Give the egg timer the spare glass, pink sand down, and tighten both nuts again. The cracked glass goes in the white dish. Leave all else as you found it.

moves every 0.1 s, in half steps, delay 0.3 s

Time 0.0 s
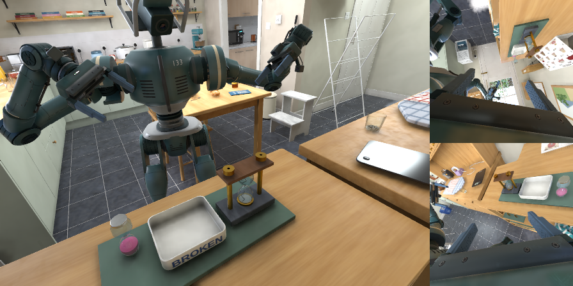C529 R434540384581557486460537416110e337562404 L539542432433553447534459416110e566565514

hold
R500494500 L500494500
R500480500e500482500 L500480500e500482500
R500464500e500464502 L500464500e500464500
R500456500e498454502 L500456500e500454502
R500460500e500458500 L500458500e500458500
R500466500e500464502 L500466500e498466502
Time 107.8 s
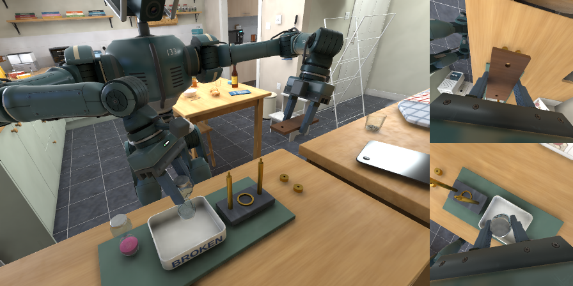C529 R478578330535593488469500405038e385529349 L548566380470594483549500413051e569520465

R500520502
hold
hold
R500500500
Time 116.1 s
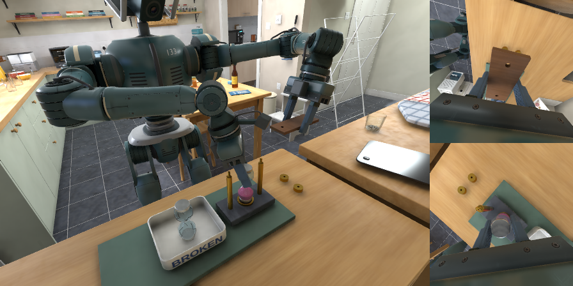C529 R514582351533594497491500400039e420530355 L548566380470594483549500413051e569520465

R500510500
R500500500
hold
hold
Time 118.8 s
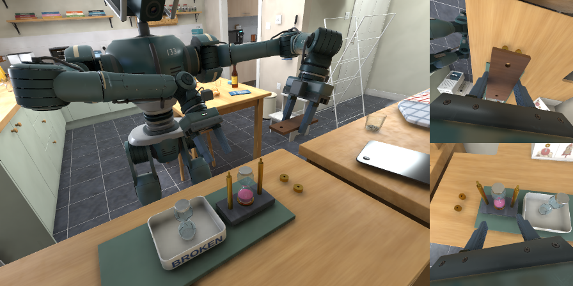C529 R498580367542571443426490433069e417524354 L546566379470594483549500413051e569520463

R517534496492516483500e530524517 L403500426
R510518497495508491500e521508512 L401500424
L405500428
L422508440
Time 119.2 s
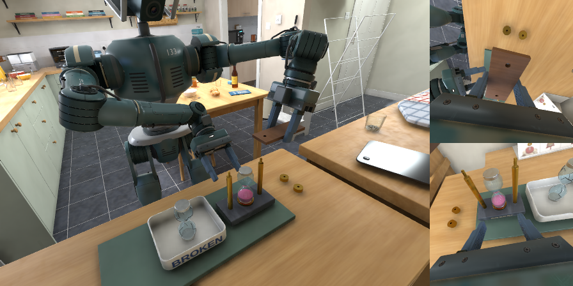C529 R503592366541557429414499449069e427535359 L529566365470594484549500413051e564518447

R498500500500500500500 L442520456
R500500500 L468530475
L487534489e493508489
L496526496
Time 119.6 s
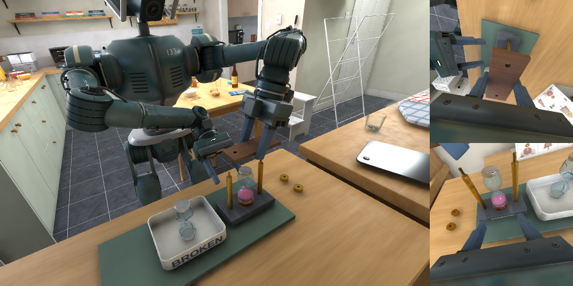C529 R503593366541556428413500450069e428536360 L513567353470594484549500413051e558518434

hold
hold
hold
hold
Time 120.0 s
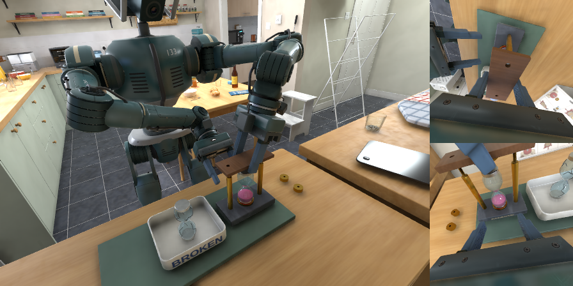C529 R504593366541556428413500450069e428536360 L510573350470594483549500413051e555520429

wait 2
L502500500
L502504500
L502508502
L500512502
L500512500
L500510500
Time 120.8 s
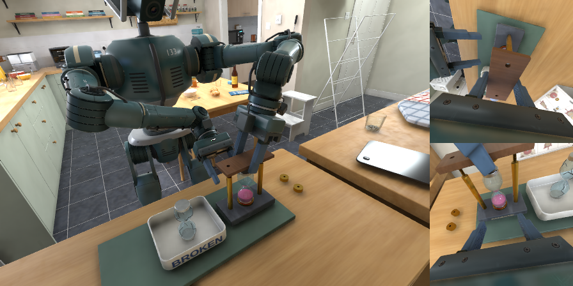C529 R504593366541556428413500450069e428536360 L511574350470594483549500413051e555520430

L500512500
L500516500
L500500500
hold
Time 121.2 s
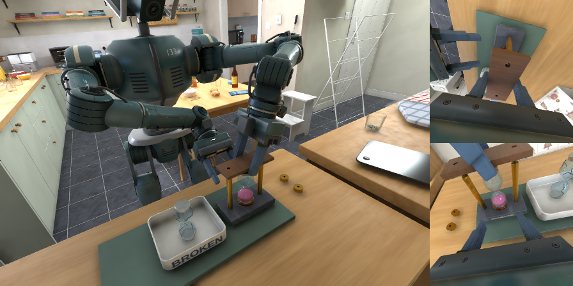C529 R504593366541556428413500450069e428536360 L511575351470594483549500413051e555521430

hold
hold
hold
L500500500
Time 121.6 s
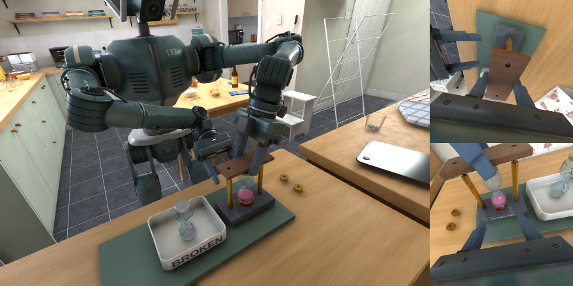C529 R504593366541556428413500450069e428536360 L511575351470594483549500413051e555521430

hold
L500504500
L500510500
L500514502
L500514502
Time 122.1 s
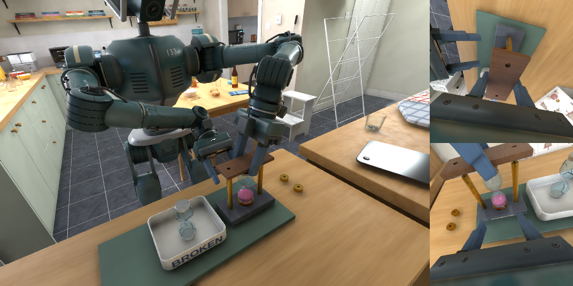C529 R504593366541556428413500450069e428536360 L511575351470594483549500413051e555521430

L500510502
L500510500
hold
hold
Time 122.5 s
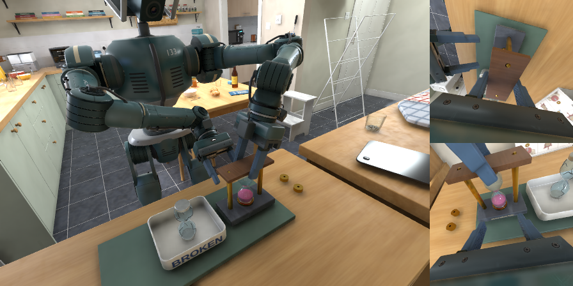C529 R504593366541556428413500450069e428536360 L511577351470594483549500413051e555522430

L500502502
hold
L500502502500500500515
hold
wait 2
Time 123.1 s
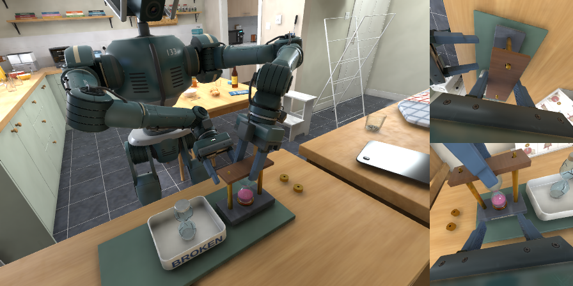C529 R504593366541556428413500450069e428536360 L511578351470594483549500413052e556522430

L500498498
L500484498
L500466500
L506444501494490495500
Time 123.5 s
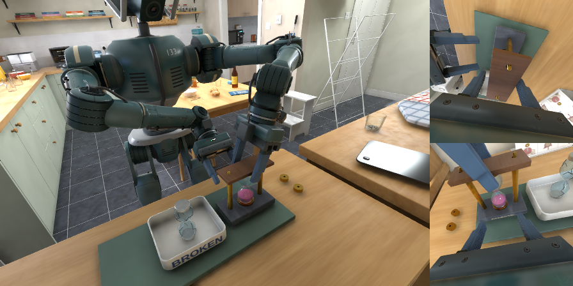C529 R504593366541556428413500450069e428536360 L511579351470594483549500413066e556522430

L516430506487476493494
L542430522485462490500
L568440543485452492492
L587464557490448495500
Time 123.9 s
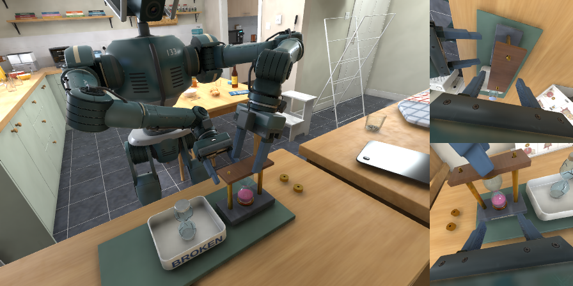C529 R504593366541556428413500450069e428536360 L512568351475594477556495417061e557517433

L594490566496446500493e537492596
L590526565504444502500
L580556560510444505500
L562586548517444508500
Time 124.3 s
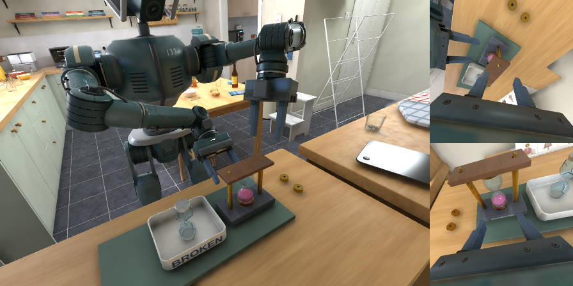C529 R504593366541556428413500450069e428536360 L529560363490592463582487444046e565513452

L545604537525444509500
L527612527533444507500
L516608522536448506500e489516449
L508590517536456504500
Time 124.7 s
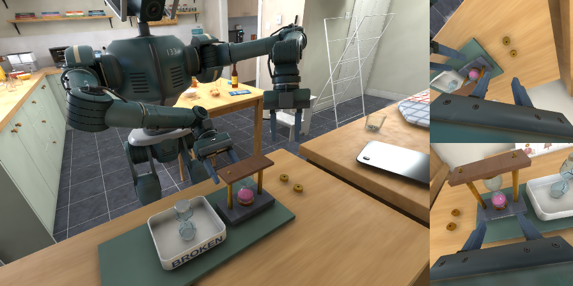C529 R504593366541556428413500450069e428536360 L542573373498595469597494477046e568516461

L507566513530468503500
L501548508520482502500
L502532504
L500514500
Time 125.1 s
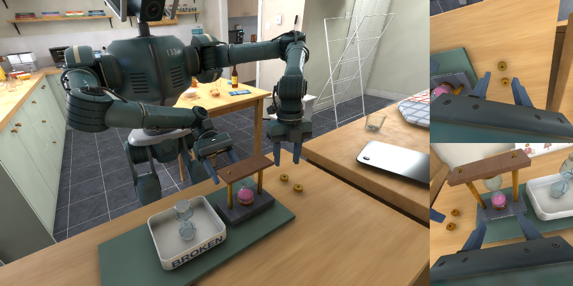C529 R504593366541556428413500450069e428536360 L545596377500600497599500514046e566522449

L500504500500500500500
hold
hold
hold
